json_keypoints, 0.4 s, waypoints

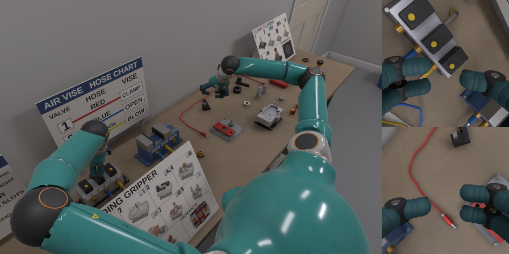R 561 -416 191, 46 -15 -88, -66 -72 -22, 26, tips 0 -22 129, 12 21 130, -12 21 130. L 593 165 192, 39 -5 -92, 69 -64 33, 26, tips 0 22 129, 12 -21 131, -12 -21 131. Base. Camera -28 376 884, 50 -55 -67, -74 -67 -1
{"right": {"points": [506.6, -397.9, 296.4, 576.6, -399.6, 196.2, 546.2, -433.0, 186.2], "thumb": [0.0, -22.1, 129.2], "index": [11.5, 21.2, 130.5], "middle": [-11.5, 21.2, 130.3]}, "left": {"points": [545.8, 171.5, 302.0, 609.0, 150.7, 199.5, 577.0, 180.1, 184.2], "thumb": [0.0, 22.0, 129.4], "index": [11.5, -21.1, 130.9], "middle": [-11.5, -21.2, 130.6]}, "base": [0.0, 0.0, 0.000]}

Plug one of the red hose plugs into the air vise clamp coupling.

{"right": {"points": [506.0, -400.9, 295.9, 581.5, -412.6, 200.6, 541.7, -426.3, 181.9], "index": [11.5, 20.8, 130.4], "middle": [-11.5, 20.8, 130.3]}, "left": {"points": [545.9, 171.2, 302.4, 614.6, 161.5, 201.8, 573.0, 168.7, 183.3], "index": [11.5, -20.7, 130.8], "middle": [-11.5, -20.8, 130.5]}, "base": [-0.1, 0.0, 0.000]}
